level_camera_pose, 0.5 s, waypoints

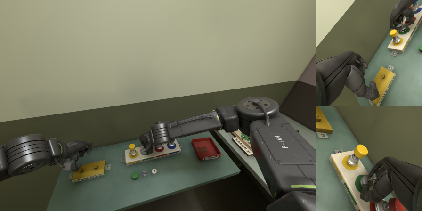R -57 511 380, 0 100 0, -62 0 79, 14, tips 15 20 91, 14 56 92, 5 37 54, -8 35 49, -18 34 44. L -273 431 270, 0 100 0, -14 0 -99, 24, tips 13 -14 91, 14 -65 92, 5 -37 62, -8 -34 55, -18 -32 50. Base. Camera 1317, 0 56 83, 100 0 0
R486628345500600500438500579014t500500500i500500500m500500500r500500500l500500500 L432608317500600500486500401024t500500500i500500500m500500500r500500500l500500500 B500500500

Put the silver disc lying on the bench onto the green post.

R486629345500600500438500579000t499503498i500495498r500499501l500499501 Ll500500499
